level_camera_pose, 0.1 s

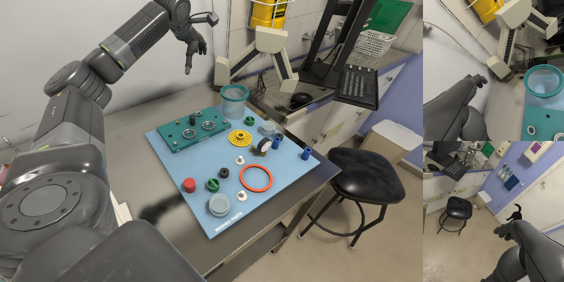R 534 67 -59, 0 100 0, 66 0 75, 96, tips 15 -12 123, 21 106 124, 4 106 125, -13 107 122, -28 104 102. L -55 312 690, 0 100 0, -28 0 -96, 96, tips 15 35 108, 21 -128 109, 4 -128 110, -12 -129 106, -30 -124 85. Base. Head 41 45. Camera 552, 0 71 70, 100 0 0
R633517235500600500566500575096t500500500i500500500m500500500r500500500l500500500 L486578422500600500472500404096t500500500i500500500m500500500r500500500l500500500 B500500500 E500500

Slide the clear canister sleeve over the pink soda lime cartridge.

R634517236500600500566500575096 L487578423500600500471500404096 B499500500
